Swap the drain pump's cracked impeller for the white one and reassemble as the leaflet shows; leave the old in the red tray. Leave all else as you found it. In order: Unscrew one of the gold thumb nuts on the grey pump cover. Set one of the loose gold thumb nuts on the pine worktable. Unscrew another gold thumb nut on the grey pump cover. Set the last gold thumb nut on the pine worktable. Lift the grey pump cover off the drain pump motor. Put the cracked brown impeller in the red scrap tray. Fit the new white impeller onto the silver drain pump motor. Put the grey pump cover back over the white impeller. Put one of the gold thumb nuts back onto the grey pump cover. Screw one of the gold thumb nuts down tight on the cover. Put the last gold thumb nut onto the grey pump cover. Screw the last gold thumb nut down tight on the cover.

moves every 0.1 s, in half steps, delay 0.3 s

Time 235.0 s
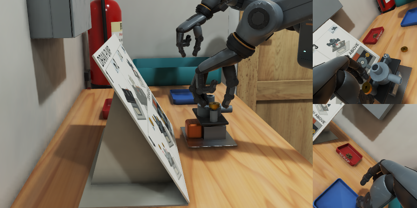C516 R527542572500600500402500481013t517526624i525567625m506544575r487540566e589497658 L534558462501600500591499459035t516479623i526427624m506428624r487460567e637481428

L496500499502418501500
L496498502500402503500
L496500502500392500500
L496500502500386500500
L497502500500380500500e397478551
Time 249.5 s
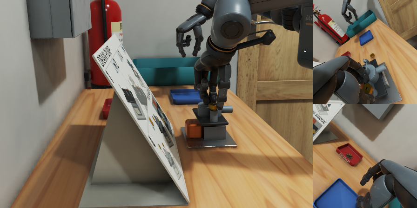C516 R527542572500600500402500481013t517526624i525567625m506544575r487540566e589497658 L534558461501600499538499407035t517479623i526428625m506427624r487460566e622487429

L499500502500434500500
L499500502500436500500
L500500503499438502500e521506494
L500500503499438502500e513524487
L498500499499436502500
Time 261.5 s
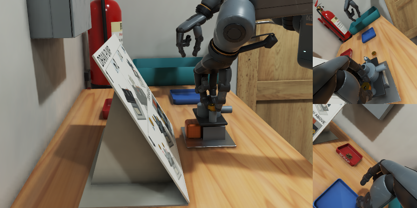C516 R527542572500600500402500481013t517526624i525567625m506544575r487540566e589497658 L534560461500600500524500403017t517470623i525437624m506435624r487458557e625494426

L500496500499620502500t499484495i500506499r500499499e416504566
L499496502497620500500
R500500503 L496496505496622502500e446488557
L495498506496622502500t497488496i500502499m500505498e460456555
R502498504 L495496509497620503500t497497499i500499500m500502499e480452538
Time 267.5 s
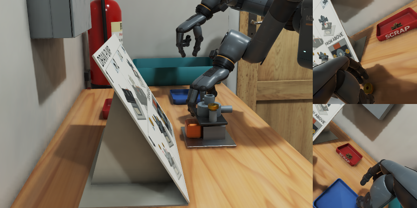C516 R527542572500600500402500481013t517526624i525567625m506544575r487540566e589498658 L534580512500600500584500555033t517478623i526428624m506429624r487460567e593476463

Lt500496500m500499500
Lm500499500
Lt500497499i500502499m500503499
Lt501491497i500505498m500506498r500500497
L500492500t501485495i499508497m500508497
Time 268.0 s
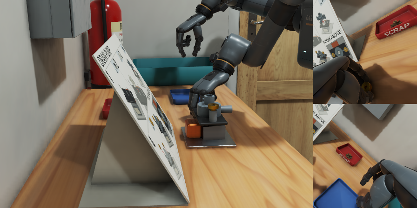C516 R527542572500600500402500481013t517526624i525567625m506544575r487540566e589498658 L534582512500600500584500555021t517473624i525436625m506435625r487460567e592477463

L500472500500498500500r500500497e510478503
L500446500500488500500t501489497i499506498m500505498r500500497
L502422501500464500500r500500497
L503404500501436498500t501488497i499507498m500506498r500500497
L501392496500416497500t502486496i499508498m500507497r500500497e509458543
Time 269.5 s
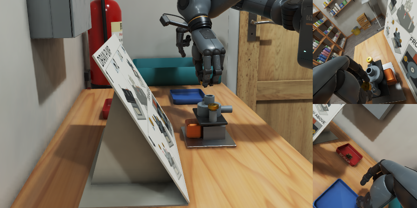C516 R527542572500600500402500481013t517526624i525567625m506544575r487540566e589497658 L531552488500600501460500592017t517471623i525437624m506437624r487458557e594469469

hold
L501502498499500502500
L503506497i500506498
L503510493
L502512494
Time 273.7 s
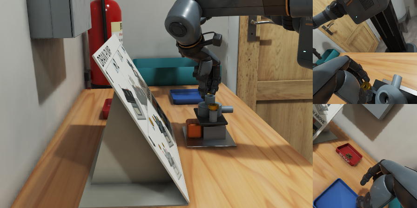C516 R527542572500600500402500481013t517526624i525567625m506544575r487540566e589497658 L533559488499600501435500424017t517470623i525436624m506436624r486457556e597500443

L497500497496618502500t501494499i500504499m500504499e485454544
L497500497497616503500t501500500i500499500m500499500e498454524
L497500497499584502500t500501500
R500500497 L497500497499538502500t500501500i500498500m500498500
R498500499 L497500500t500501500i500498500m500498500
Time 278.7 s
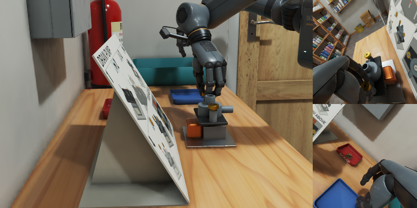C516 R527542572500600500402500481013t517526624i525567625m506544575r487540566e589498658 L532559488501600500457500590019t517470623i525435625m506434624r487460566e591476466

L497498503500618503500t502486496i499510497m500509497r500500497
L497498503500622503500t503485495i499510497m500509497r500500497e564484431
L497498503500620503500t503484495
L499498502500618503500r500499498e580508421
L500498500499618502500
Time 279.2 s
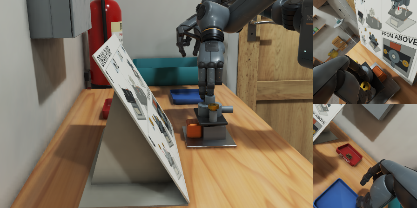C516 R527542572500600500402500481013t517526624i525567625m506544575r487540566e589497658 L532559488501600500522500598017t516469623i525436625m506435624r487460561e598472457

L500496500500616500500
L500498500502610501500i499508498r500499499e570520451
L500498500502602501500
R500500500 L501498498502584501500
L501498498502568501500
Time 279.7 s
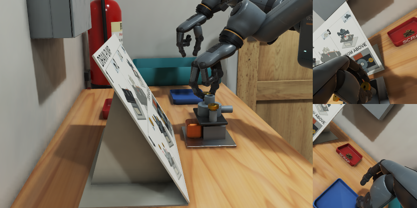C516 R527542572500600500402500481013t517526624i525567625m506544575r487540566e589497659 L533560489501600499597499524017t516470623i525437624m506436624r487459558e618475437

L501498498500560500500
L501498498500560500500e493518492
L501498498500564500500e491548480
L501498498500566500500e484560479
L503498500500568500500e477562484
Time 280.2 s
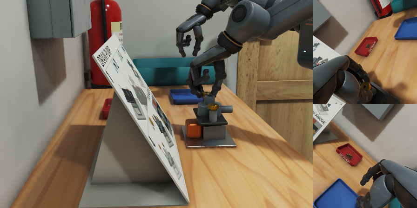C516 R527542572500600500402500481013t517526624i525567625m506544575r487540566e589497658 L534560489500600500587499451017t517470623i525436625m506436624r487458557e626475434

L504496498498578499500
L504496498498594499500
L504496498501608498500
L503496497503614500500
L503498497502618501500e409536555
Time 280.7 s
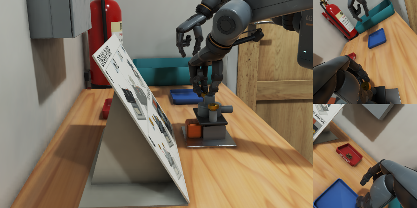C516 R527542572500600500402500481013t517526624i525567625m506544575r487540566e589498658 L533560488500600499542499409017t517469623i525436625m506435624r487458557e620489430

L501498498499620502500
L501498498497620500500e421512575
L501498498497620500500e434500575
L501498498499620502500e451494566
L501498498499620502500e464468564
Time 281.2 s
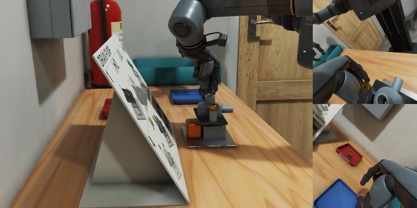C516 R527542572500600500402500481013t517526624i525567625m506544575r487540566e589497658 L533560488499600501442500418017t517469623i525436625m506435624r487458557e599500442

L500498500496620502500t502490497i500505498m500504498e478456552
L500498500496620502500t500498500i500501500m500501500e494454533
L501498498496600502500t499500500i500499500m500499500
L501498498499556502500t499501500i500499500m500498500
L500500497499518502500t499501500i500498500m500497500
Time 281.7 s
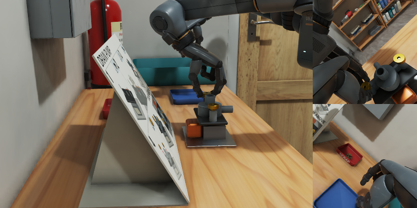C516 R527542572500600500402500481013t517526624i525567625m506544575r487540566e589497658 L532560488500600501401500516018t517470623i525436625m506436624r487458557e587495459

L500500497t499501499i500497500m500497500
Lt500506500i501492500m500494500r500501503
R500500503 Lt500507500i501494500r500501505
Lt500505500r500501505
L500500500t500502500r500501506
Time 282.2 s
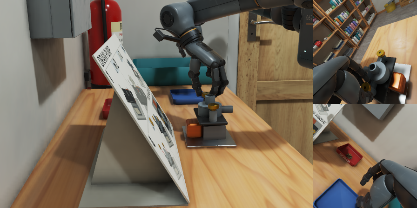C516 R527542572500600500402500481013t517526624i525567625m506544575r487540566e589497658 L532559488500600500419500559024t517473623i525433625m506432625r487458557e587492460

hold
L502498501500482500500r500500503
L503498500500436500500e499500504
L503498500501398498500r500500501
R500500497 L503496497501384498500e505506484
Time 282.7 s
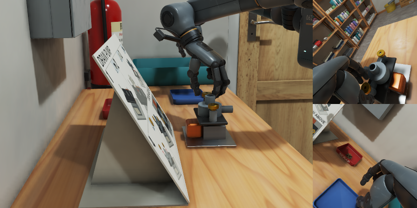C516 R527542572500600500402500481013t517526624i525567625m506544575r487540566e589497659 L532559488500600500419500559035t517479623i526427625m506428624r487460565e587492460

L504496495501380498500
R501498498 L504494498501380498500e535490451
L504496501501380498500
L503496503501380498500
L503498500501380498500
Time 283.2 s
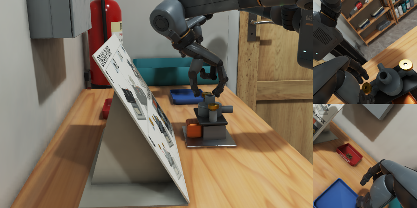C516 R527542572500600500402500481013t517526624i525567625m506544575r487540566e589498658 L533559487499600500403499477036t517480623i526427625m506428624r487460566e589492457

L503498500503380500500
L503500503503380500500
L502500504500382500500e587458460
L501500506502390501500
L501500506502408501500e558450495
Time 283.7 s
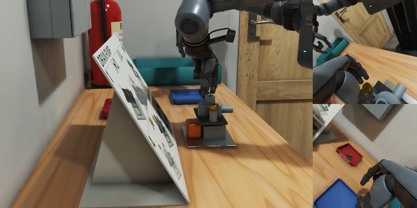C516 R527542572500600500402500481013t517526624i525567625m506544575r487540566e589497658 L533558488500600499477499403036t517480623i526427625m506428624r487460566e605488439

L499500504502426501500
L496500505502434501500e521438528
L498502506502442501500
L501500506500454503500
L502500501499462502500e500446544
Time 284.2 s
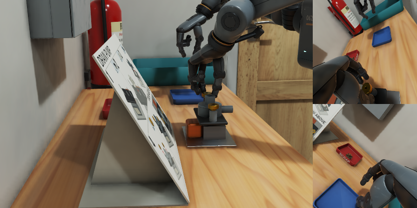C516 R527542572500600500402500481013t517526624i525567625m506544575r487540566e589498658 L533558488501600499563499423036t517480623i526427625m506428624r487460566e622476435

L501500498500464500500e504482514
L500502500500464500500e508516481
L500500497500462500500e508534465
L498498499502458501500e505540465
L498500499502432501500e491554467
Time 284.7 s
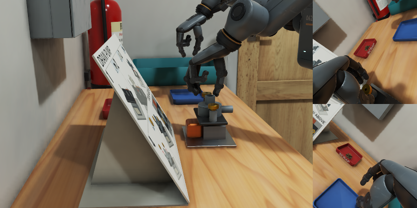C516 R527542572500600500402500481013t517526624i525567625m506544575r487540566e589498658 L533558489500600500590499456036t517480623i526427625m506428624r487460566e623462444

L497500500500402500500e467544486
L496498499500384500500
L496498502500380500500
R499500504 L496500505500380500500e416478579
R500500503 L499502504498382499500
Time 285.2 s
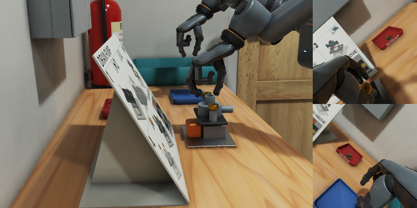C516 R527542572500600500402500481013t517526624i525567625m506544575r487540566e589497658 L533559489501600500599499512036t517480623i526427625m506428624r487460567e621473437

L500502503500380497500e424496585
R500500497 L503506500501380496500t500498500i500503500m500502500
R500500497 L505508497501380496500t500492500i499506499m500504500
L505510497501386496500t500490501i499506500m500499501e450528555
L502504501500426497500t500496500i500505500
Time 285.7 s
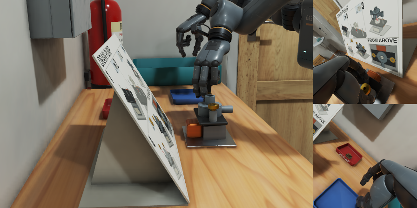C516 R527542573500600500402500481013t517526624i525567625m506544575r487540566e589497659 L531558489499600501534500594035t517480623i526427625m506428624r487460567e601471455

L500500503498472499500t500496500i500504500m500498500
L502498501500496500500t500497499i500502499m500504499
Lt501490497i500505498m500508498r500500498
R502500501 L500498503500506500500t501490497i500506498r500500497
L499498504500544500500t501493498i500505499m500504499r500500497
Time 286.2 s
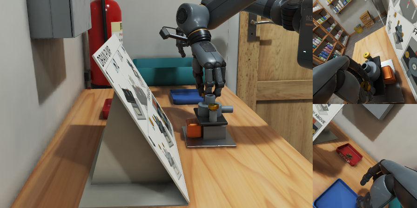C516 R527542572500600500402500481013t517526624i525567625m506544575r487540566e589498658 L532560488500600499457501590023t517471624i525433625m506429625r487460567e591475467

L499498504500590503500t501492498i500506499m500504499r500500497
L500496503500614503500t501490497i499507498m500506498r500500497e550472445
L499498502500620503500t501488496m500507497r500500497
L499498502499620502500t501486496i499507498m500507498r500500497e569488427
L499498502499620502500t501484495i499507498m500508497
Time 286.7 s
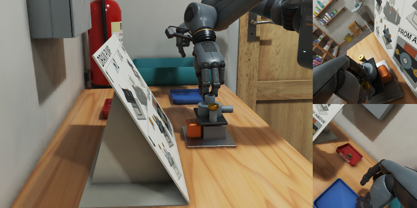C516 R527542572500600500402500481013t517526624i525567625m506544575r487540566e589498659 L532560489500600500489500599018t517468623i525435624m506433624r487460563e594473463

L498496499502618501500r500499497e584514419
L500498497502618501500t501483495m500510497
R498500499 L501498496500612503500t501482494m500509497e578522439
L499498494500606503500r500499499
L498498496502592501500
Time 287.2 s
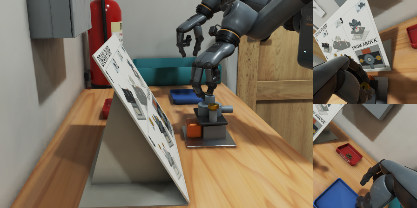C516 R527542572500600500402500481013t517526624i525567625m506544575r487540566e589498659 L533560490501600500585499553016t517469623i525438623m506434624r487459559e612472443

L498498496502574501500e518490497
L498498496500560500500
L495498496500556500500e498504499
L497498497501556498500e495536483
L498498496501560498500e490556474
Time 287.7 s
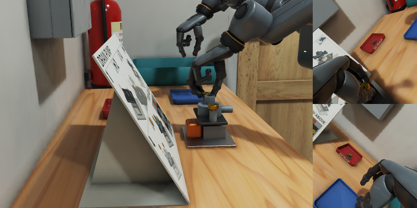C516 R527542572500600500402500481013t517526624i525567625m506544575r487540566e589497658 L534560490500600500594500466016t517469623i525438623m506434624r487458557e625474434

L498496496501564498500e483562476
L500496497501564498500e477562484
L500496497501578498500
L500496497501596498500
L500496497503608500500t500484495m500511496r500499500
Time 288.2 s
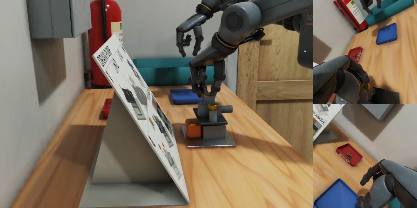C516 R527542572500600500402500481013t517526624i525567625m506544575r487540566e589497658 L534560489500600499562500422016t517468623i525437624m506434624r487458557e623483430

L498496499503616500500e412538545
L500496500501620498500
L502496501500620497500e412524570
L500496503500620497500e421512578
L500496503498620499500e437504575
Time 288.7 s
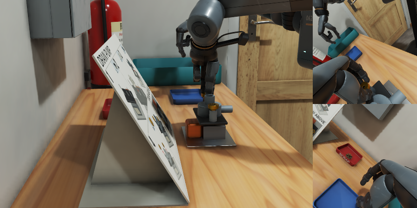C516 R527542572500600500402500481013t517526624i525567625m506544575r487540566e589497658 L534560488498600500478499402016t517468623i525437624m506433625r486457557e607496435

L502496504498620499500e450498568
L503496505498620499500e465478559
L503496505497620500500t500490497i500502500m500505498e481460546
L503496505497620500500t500499500i500499500m500499500e495452532
L505496507498594499500t499500500i500499500m500498500e501462518
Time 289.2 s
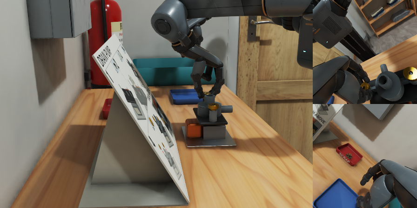C516 R527542572500600500402500481013t517526624i525567625m506544575r487540566e589497658 L532560487499600501403499476016t517469623i525439623m506435624r486457557e589499453

L505496504498546499500t499500500i500498500m500497500
L504498501498512499500t499500499i500498500m500497500
Lt499500499i500497500m500497500
Lt499506499i501493500m500494500r500501504
Lt499507499m500496500r500501505
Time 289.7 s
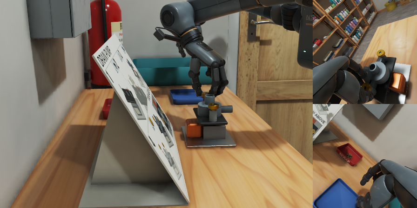C516 R527542572500600500402500481013t517526624i525567625m506544575r487540566e589497658 L532559488499600501419499559021t517473624i525437624m506433624r486457557e587490460

Lt500506500i500495501m500498500r500501505
Lt500502500i500497501r500501505
Lr500501504
L502498501500474500500t500499500r500501504
L503498500501426498500e495508503
